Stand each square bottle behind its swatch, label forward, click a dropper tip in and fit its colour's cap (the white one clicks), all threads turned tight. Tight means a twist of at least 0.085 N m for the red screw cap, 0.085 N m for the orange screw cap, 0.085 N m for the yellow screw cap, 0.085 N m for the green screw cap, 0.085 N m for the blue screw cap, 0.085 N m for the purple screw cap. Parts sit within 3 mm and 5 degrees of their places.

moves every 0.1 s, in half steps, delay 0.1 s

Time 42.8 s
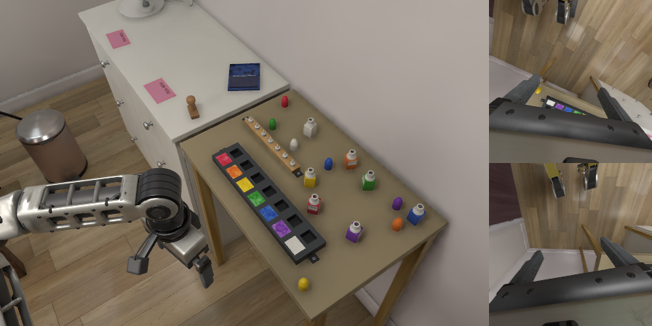C550 R514684278500600500426500567110e558642222 L462674338500600500426500567110e390626328

hold
B501500503
B504500509
B507500519
B511500529
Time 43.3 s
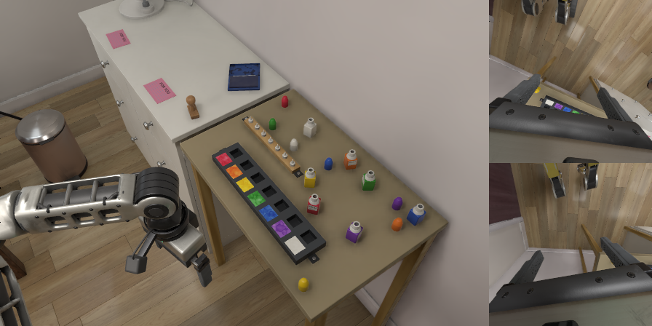C550 R514684280500600500424500566110e558642224 L460674339500600500424500566110e390626328

L498500501 B514501538
B518501546
R499500503 B520501554
B523501561
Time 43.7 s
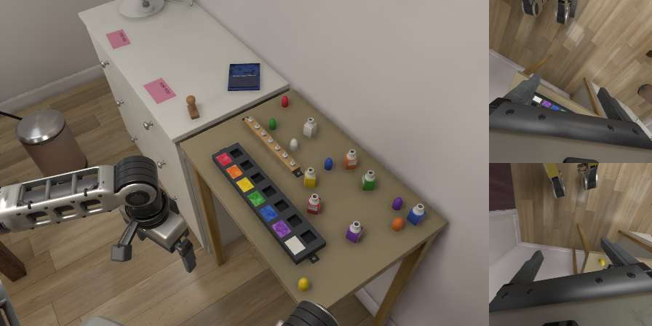C550 R511684293500600500417500556110e562642241 L451674345500600500417500556110e383626326

R498500501 B525501567
L498500501 B527502572
B529502576
B530502578
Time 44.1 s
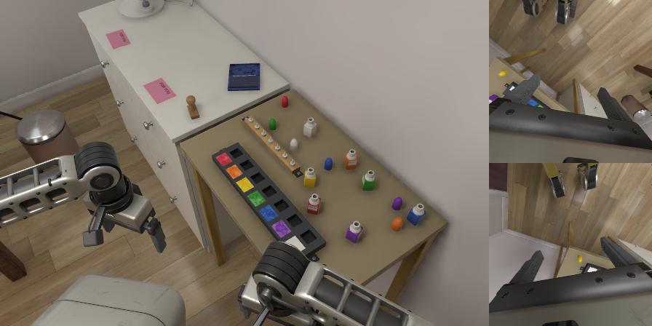C550 R503684314500600500407500538110e563642273 L433674353500600500407500538110e371626321

B530502580
B530503581
B530503581
B530502579
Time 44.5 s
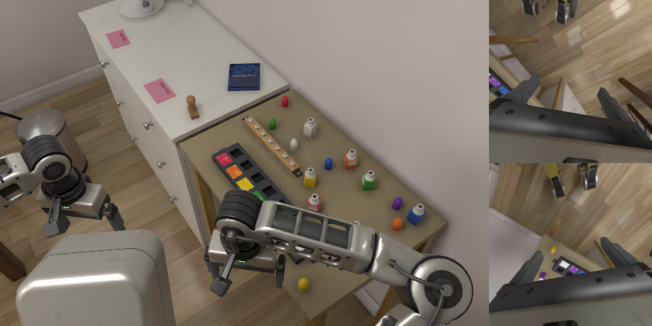C550 R488684337500600500401500514110e557642310 L411674357500600500401500514110e358626311

B529502576
B527502573
B525502568
B523501561
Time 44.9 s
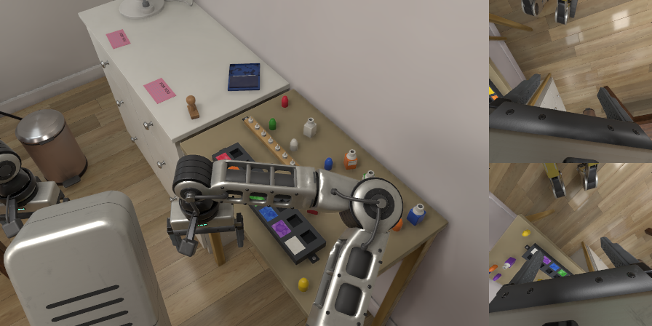C550 R469684354500600500400500491110e542642345 L389674357500600500400500491110e349626299

B521501554
B518500547
B514500539
R502500499 L502500499 B511500530
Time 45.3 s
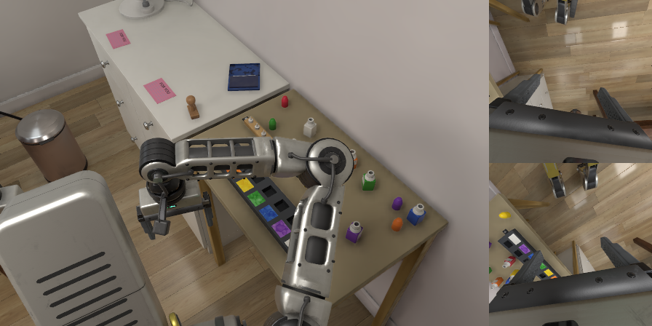C550 R454684363500600500403500476110e526642367 L375674353500600500403500476110e344626290

B508501520
B504500510
L501500502 B504500501
B512500493
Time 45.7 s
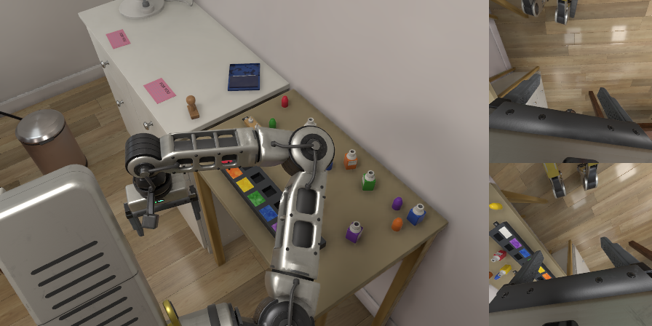C550 R449684366500600500404500471110e520642375 L371674352500600500404500471110e342626286

R501500502 B525500485
B538499478
R500502504 B548499471
B556498466
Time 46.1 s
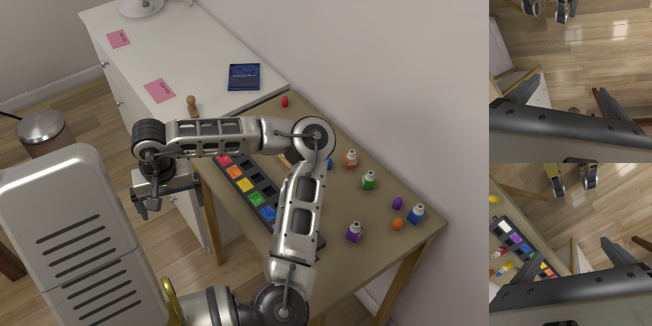C550 R450684377500600500403500476110e521642381 L371674368500600500403500476110e340626300

B562498464
L502502503 B564498463
B562498463
R502500499 B558498465
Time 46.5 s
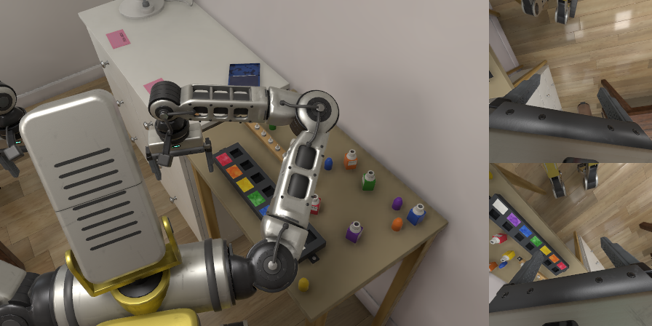C550 R455684403500600500401500487110e525642399 L375675403500600500401500487110e336626337

L501498497 B552498469
B543499474
B531499481
B518500489
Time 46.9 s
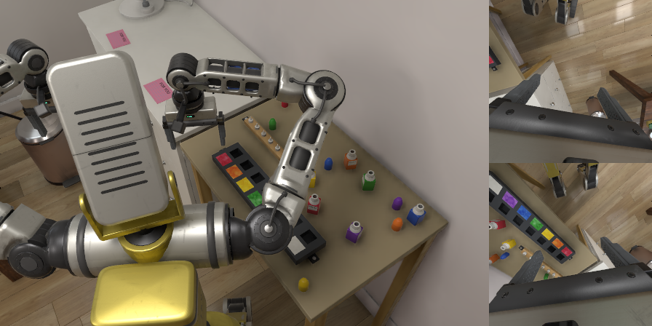C550 R461684424500600500400500495110e531642414 L381675430500600500400500495110e337626370

R498498497 L500498496
L498498497 B501500499
hold
B502500498
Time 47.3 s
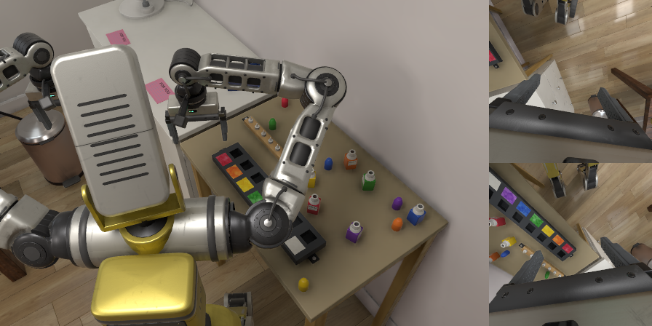C550 R461684426500600500400500497110e532642417 L382674433500600500400500497110e337626377

B504500498
B505500497
B506500497
B507500496
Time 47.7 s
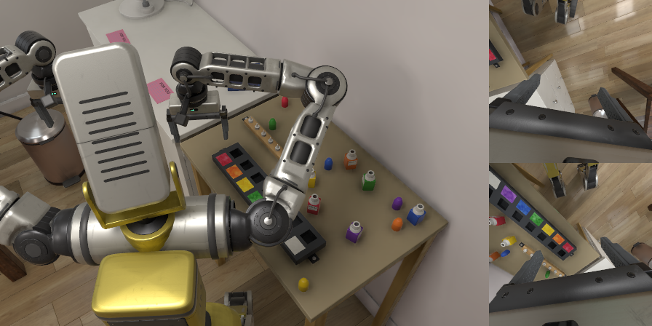C550 R462684428500600500400500497110e532642417 L383674435500600500400500497110e338626379

B507500496
B507500496
B508500495
B509500495
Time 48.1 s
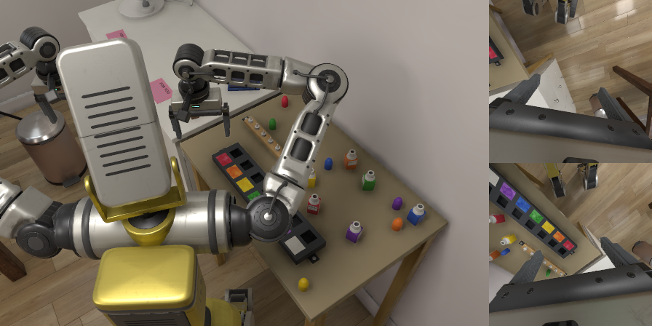C550 R463684430500600500400500499110e533642419 L384674439500600500400500499110e338626383

B510500495
B510500494
B510500494
B510500494
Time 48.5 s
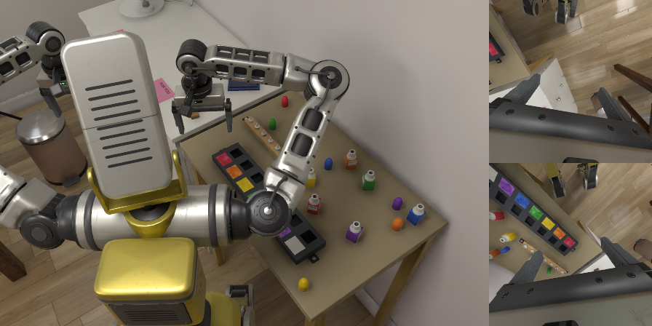C550 R464684434500600500400500500110e534642422 L385674445500600500400500500110e338626389

B510500494
B511500493
B511500493
B511500493
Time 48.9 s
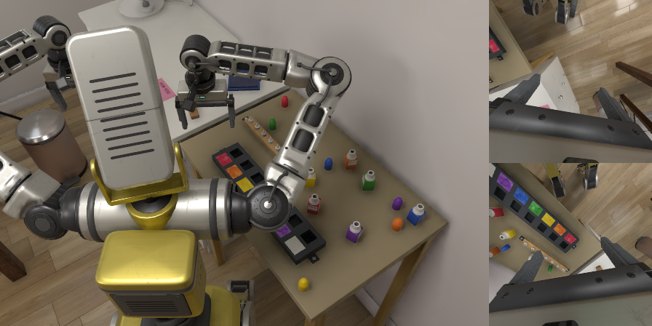C550 R466684439500600500400500502110e535642425 L387674450500600500400500502110e339626396

B511500494
B510500494
B510500494
B510500494
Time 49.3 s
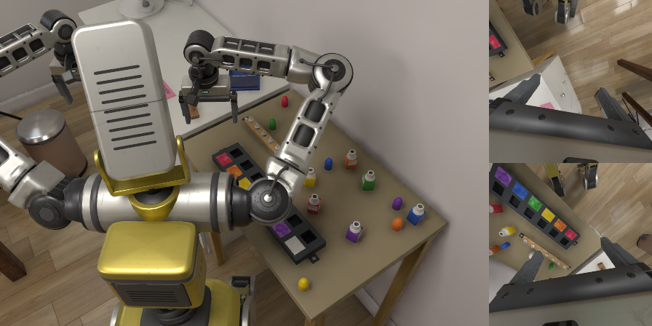C550 R468684443500600500400500504110e537642428 L389674456500600500400500504110e340626402

B510500494
B509500495
B508500495
B507499495
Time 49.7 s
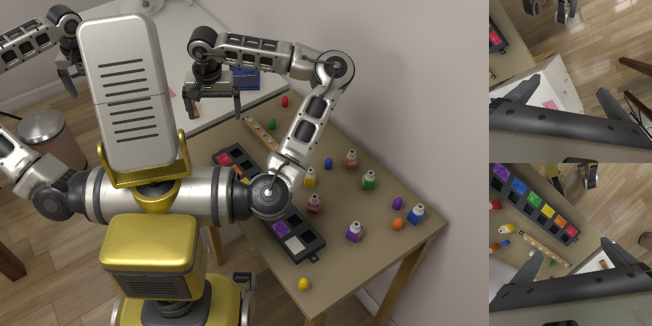C550 R469684447500600500400500506110e538642430 L391674461500600500400500506110e341626408

B507499496
B507500497
R500500500 B506501497
B504500497
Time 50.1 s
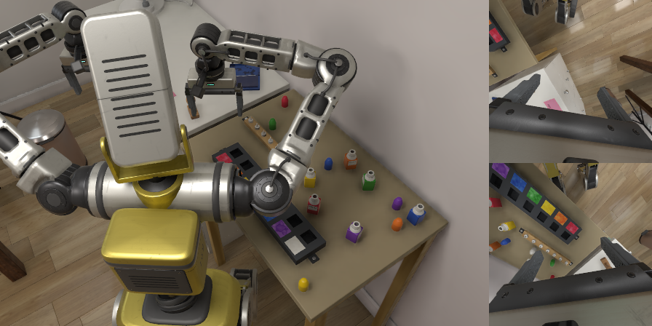C550 R470684449500600500400500507110e539642432 L393674465500600500400500507110e342626413

B503500497
B503500498
hold
hold
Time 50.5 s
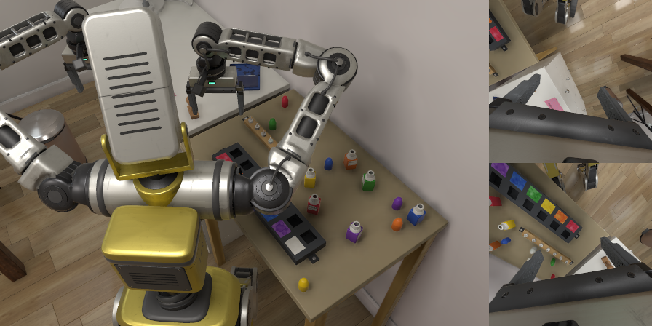C550 R471684450500600500400500508110e540642433 L393674466500600500400500508110e342626415

hold
hold
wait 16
B500500499
B500500494
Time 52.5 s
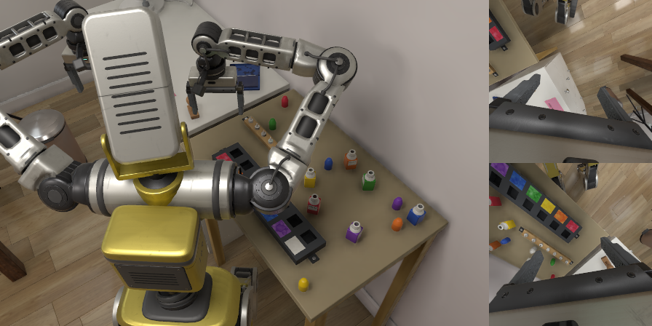C550 R471684450500600500400500508110e540642433 L393674466500600500400500508110e342626415

B500500485
B500500474
B500500463
R502500499 L503500501 B500500454
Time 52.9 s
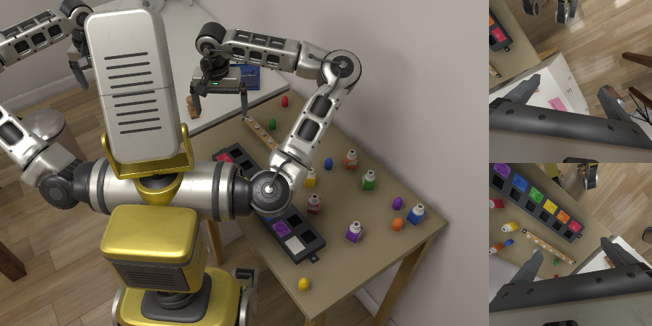C550 R474684449500600500401500512110e543642429 L397674469500600500401500512110e344626420

B500500446
B500500438
B500500432
B500500427
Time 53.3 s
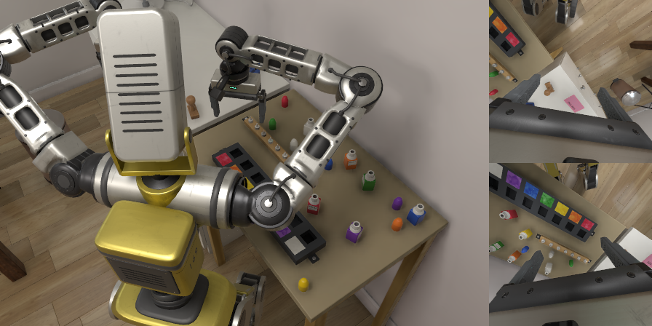C550 R487684444500600500404500528110e551642413 L414674475500600500404500528110e354626435

R502500499 B500500423
B500500420
B500500420
B500500421
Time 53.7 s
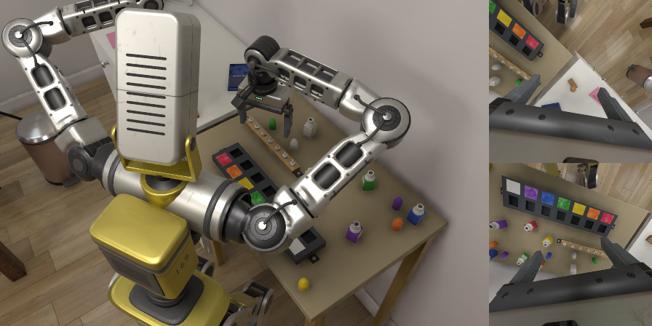C550 R503684432500600500413500549110e559642388 L439674480500600500413500549110e372626455

L500500500 B500500422
B500500425
B500500430
B500500437
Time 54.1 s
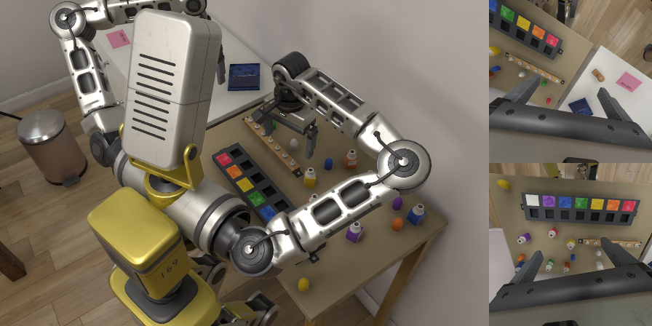C550 R516684417500600500427500568110e560642361 L465674478500600500427500568110e394626470

B500500444
B500500452
R499500503 B500500460
B500500470
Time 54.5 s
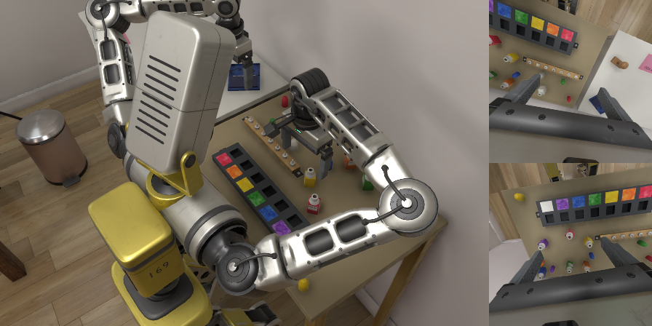C550 R524684404500600500439500580110e557642341 L484674473500600500439500580110e412626477

L498500501 B500500481
B500500492
L497500502
L498500501
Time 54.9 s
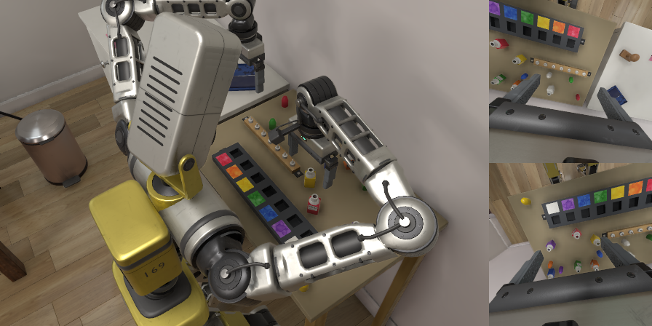C550 R526684399500600500445500583110e555642334 L490674470500600500445500583110e419626479

hold
R500500500
hold
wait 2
L498500504
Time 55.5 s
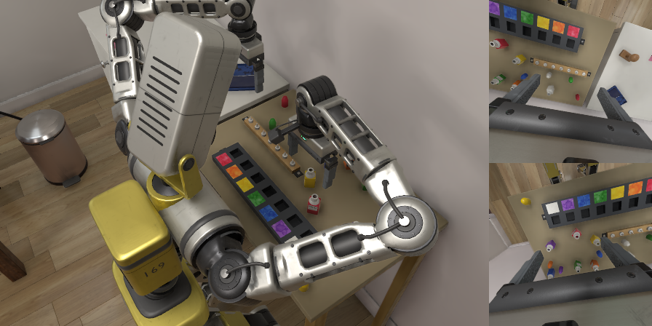C550 R526684400500600500445500583110e555642335 L490674471500600500444500583110e419626479

L494498509502498499500
L486498515502496499500
L477498521502494499500e475502497
L472496527502492499500e468500494
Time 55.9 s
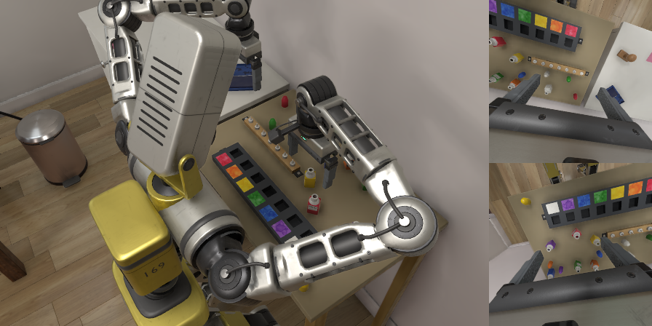C550 R526684399500600500445500583110e555642335 L488674473500600501443500582110e417627479

L468496531502490496500e462504495
L461498535502490496500e457512498
L455500537501490497500e453514496
L450504537501490497500e450518495
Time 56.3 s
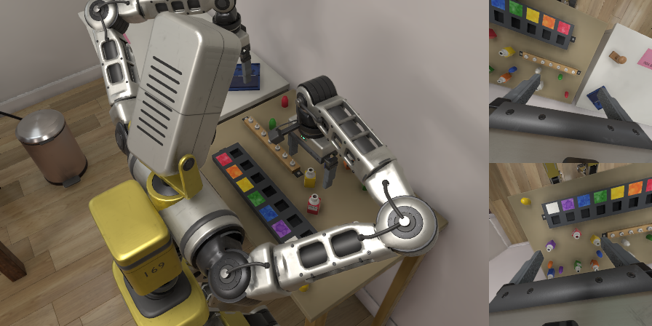C550 R526684400500600500445500583110e555642335 L480673480503600502437500578110e409628479

L449508536500488496500e447524497
L446512535498488497500e445532498
L446518530497492495500e447538497
L449526524495494496500e448544499
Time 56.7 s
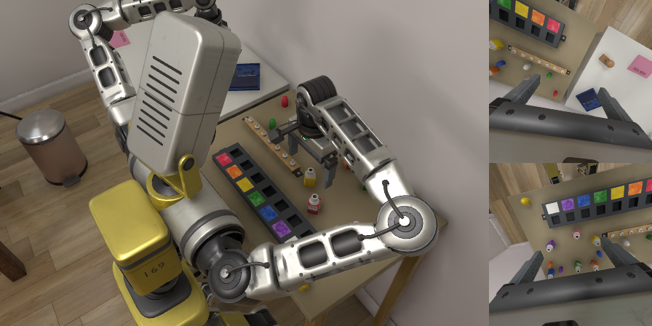C550 R526684399500600500445500583110e555642335 L469676488506600501431503572110e397633478

L453530519492494495500e454550502
L459536513490498495500e460554503
L467542508490502495500e466560506
L477546500490506495500e476562510
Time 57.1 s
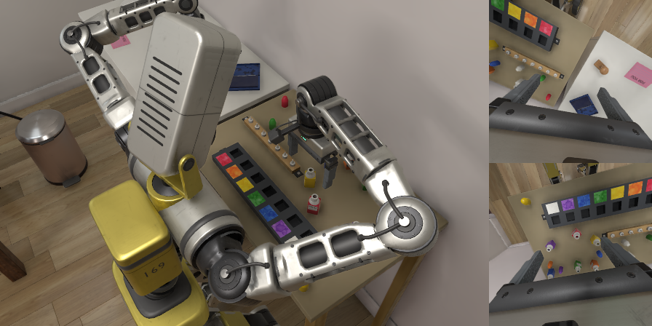C550 R526684400500600500445500583110e555642335 L460683492511599495430511570110e386645479

L489548493490510495500e484564512
L499548487490514495500e495562515
L508548479491518496500e504564519
L518544475493522497500e513560522
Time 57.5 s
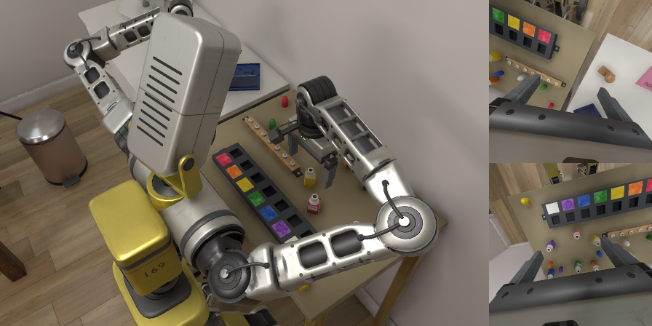C550 R526684399500600500445500583110e555642335 L458693490514598486437520575110e383659481

L525540471495526496500e523556526
L531534467496528498500e532554525
L535528465499530498500e538546528
L538524466501530497500e544538527
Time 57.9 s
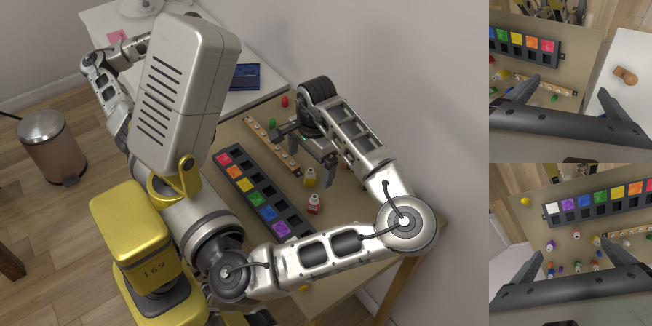C550 R526684400500600500445500583110e555642335 L464701483513597480453524585110e388671486

L538520466503532498500e548526525
L535514465507532500500e549512524
L533508466510530501500e550504521
L531506470510530501500e551500518
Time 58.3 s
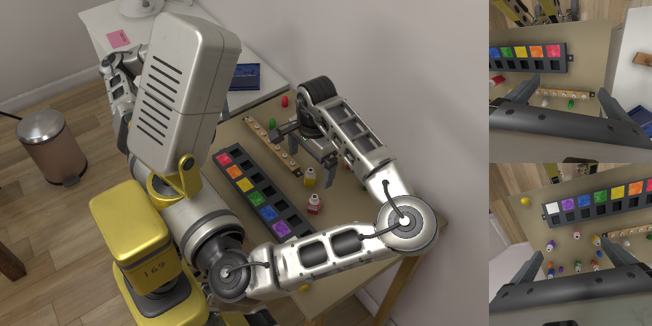C550 R526684400500600500445500583110e555642335 L471705475509598481474520595110e398677491

L527504475511528503500e547494516
L523502477513526502500e545488513
L520500479513524502500e541488510
L516500483511522503500e536488509
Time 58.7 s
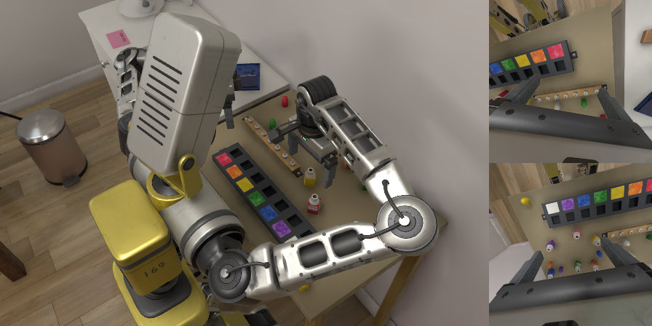C550 R526684400500600500445500583110e555642335 L477706470504599489495511599110e408676495

L513500487511518503500e530488507
L510498489511514503500e526486505
Re501496497 L509498492508512502500e521486504
L506500494507510503500e517488501
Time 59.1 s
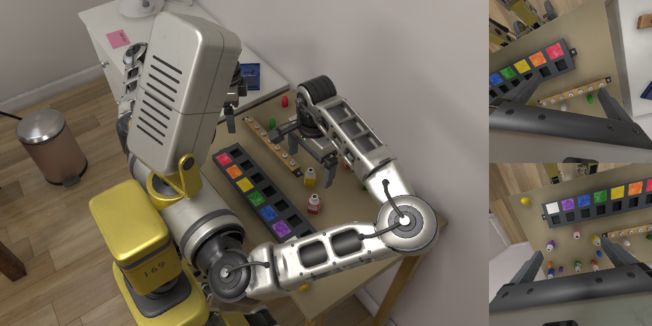C550 R526684400500600500445500583110e555642335 L479705467501600497507503600110e415673496

L502500496505506501500
L502498499
hold
L500500500500500500500
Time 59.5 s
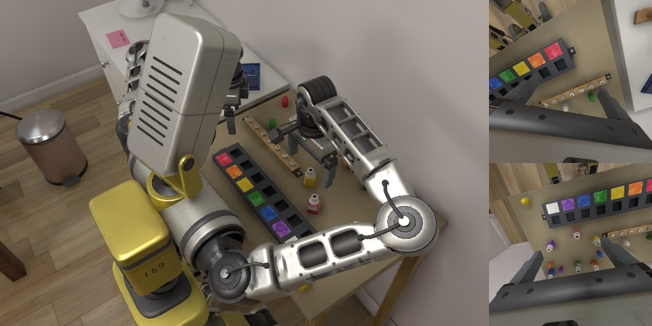C550 R526684399500600500445500583110e555642335 L480705466500600500511500599110e418671496

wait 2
R506504491500502500500 L510502494
R518508480500504500500 L523504484498500501495
R542516458500508500500 L550510467
R564526436500514500500 L575516450500500500471
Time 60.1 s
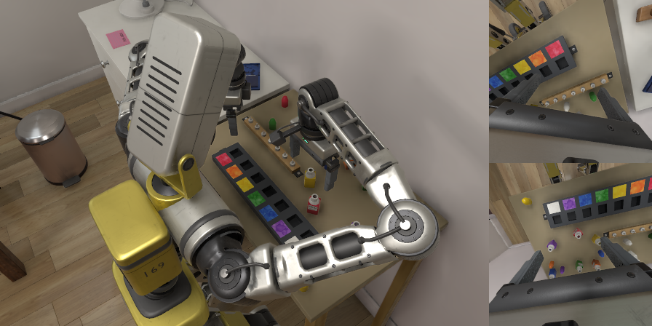C550 R527685398500600500446500584110e555643332 L482706465500600500511500599110e421672496

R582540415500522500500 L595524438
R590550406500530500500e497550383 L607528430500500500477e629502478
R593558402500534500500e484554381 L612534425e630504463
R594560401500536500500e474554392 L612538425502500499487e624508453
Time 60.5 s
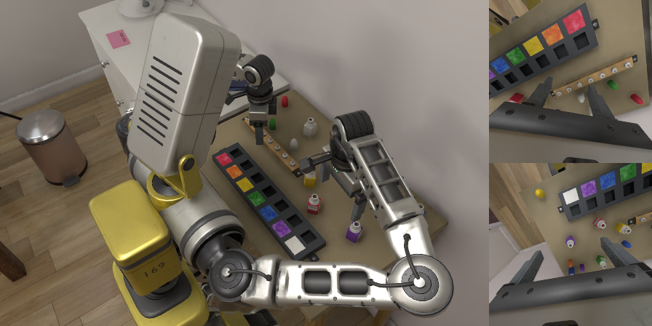C550 R544693381500600500460500592110e556652311 L502711452499600499511501599058e445673494

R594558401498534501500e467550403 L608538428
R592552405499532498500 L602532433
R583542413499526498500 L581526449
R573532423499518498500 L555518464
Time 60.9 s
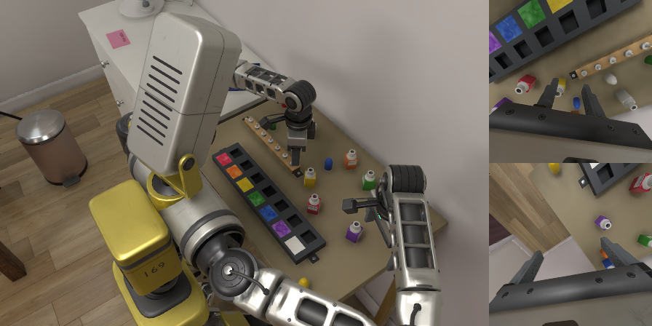C550 R563705359500600500484499599110e549663289 L524718436499600500511500599045e470675482

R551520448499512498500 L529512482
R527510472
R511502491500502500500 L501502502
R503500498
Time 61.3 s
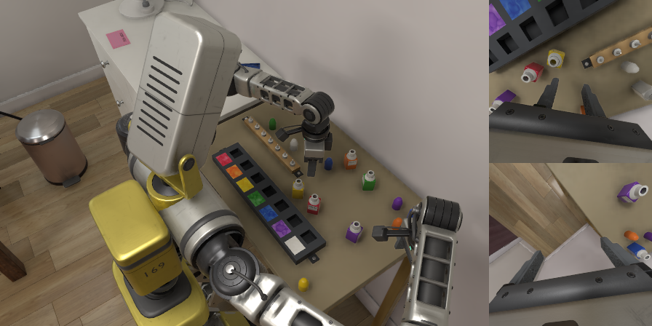C550 R575711347500600500494500600110e544667282 L532721431499600500511500599045e477676476

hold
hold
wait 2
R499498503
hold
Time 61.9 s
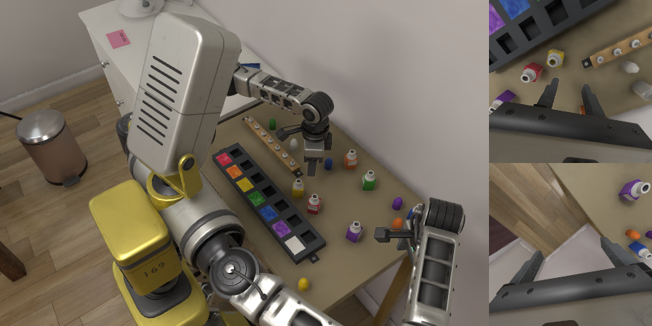C550 R575711347500600500494500600110e544667282 L532721431500600500511500599045e477676476

hold
hold
L500492493500502500500
L501486483500506500500
L501488460500512500500
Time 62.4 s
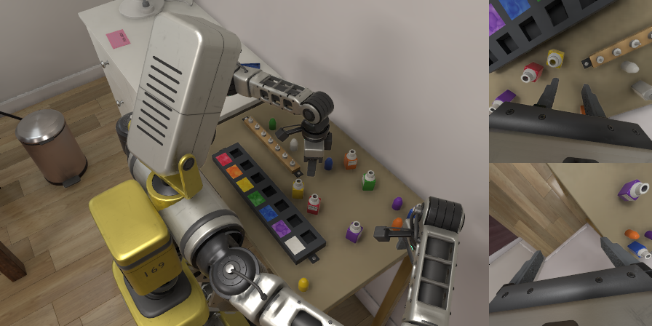C550 R575710347500600500494500600110e545667282 L532721431500600500512500599045e477676476

L501494441500516500500
L502498426500520500500
L502502422500522500500
L503506435499518498500
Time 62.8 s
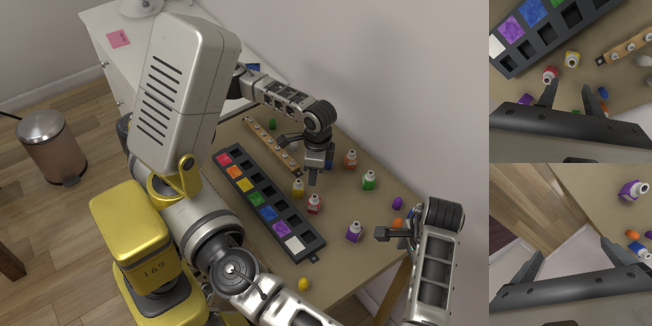C550 R575710347500600500494500600110e545667282 L532719419500600500523500597045e483675470

L502510457499512498500
L501510478
L500508493498502501500
hold
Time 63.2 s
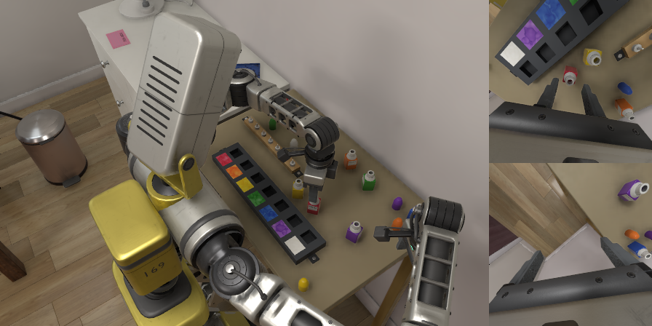C550 R575710347500600500494500600110e545667282 L532721409500600500532500595045e487676464

L500502500500500500500
hold
hold
L500510500
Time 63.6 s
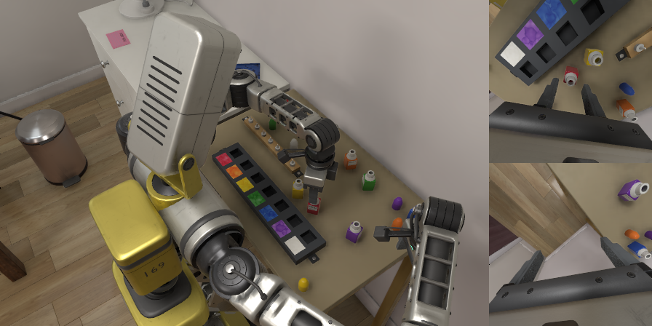C550 R575710347500600500494500600110e545667282 L532721409500600500533500595045e487676464

L500524500500502500500e500506500
L501552502e498518501
L501568502
L498554501
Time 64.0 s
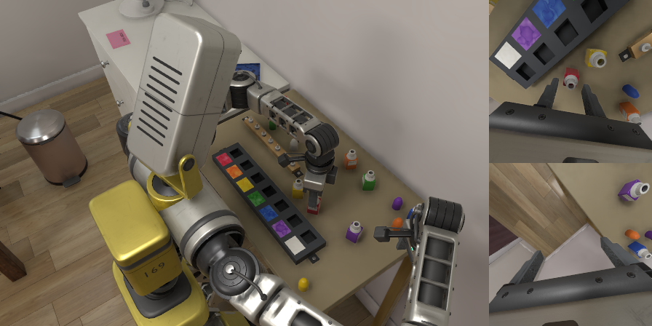C550 R575710347500600500494500600110e545668282 L533727409500600500534500594045e487678464

L500528500
L500510500
hold
hold
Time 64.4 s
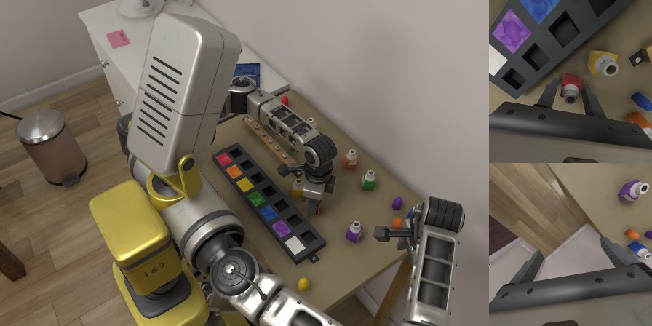C550 R575710347500600500494500600110e545668282 L533735409500600500534500594045e486682464

L500498500500500500480
hold
hold
hold
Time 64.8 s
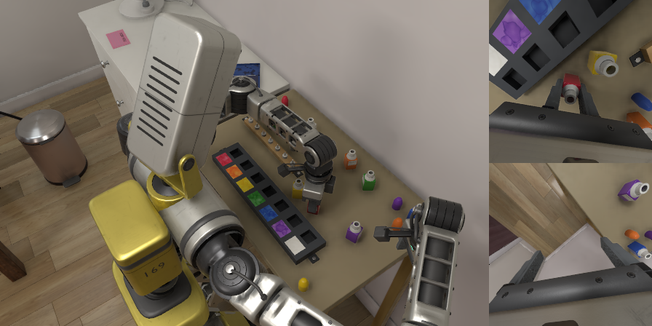C550 R575710347500600500494500600110e545668282 L532735409500600500534500594029e486682464

hold
L500500500500500500494
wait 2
R502496508500498500500 L500492500
R510494520500494500495 L500478500500502500500
R520496544500488500500 L498454501500508500500
R530498568500482500476e538476563 L495434503500512500500
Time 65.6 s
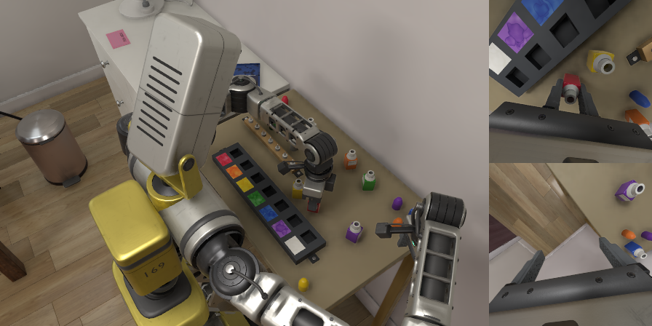C550 R576710350500600500491500600105e546667284 L532731409500600500535500594029e486681464

R540500593500476500500e548474590 L483424515500516500500
R548498611499468498477 L468430531500520500500
R552500621499462498500 L443454553500526500500
R553502622502462499487 L422478573501532502500
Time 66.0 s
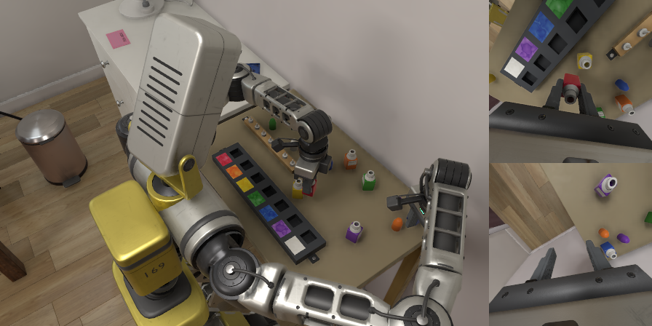C550 R586709371500600499471501596058e556662302 L527716414501600500547500588029e484674468

R549508615502466499500 L408492584501536502500
R542518601502472499500 L403498587499538503500
R533538574502480499500 L401500591499536503500
R523554549502488499500 L401502591501532502500
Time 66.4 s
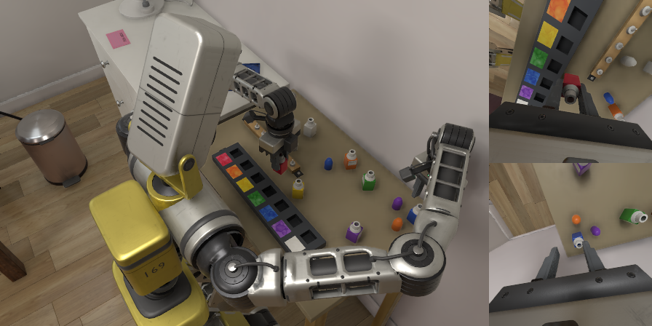C550 R596712394499600500450500587045e561662328 L508714432500600500569500573029e466675484

R513548525499494498500 L400502589501528502500
R505532509e500510512 L403504587501524502500e347472537
R500516500 L416514577500518500500
R499504498502500499500 L431526560498512501500
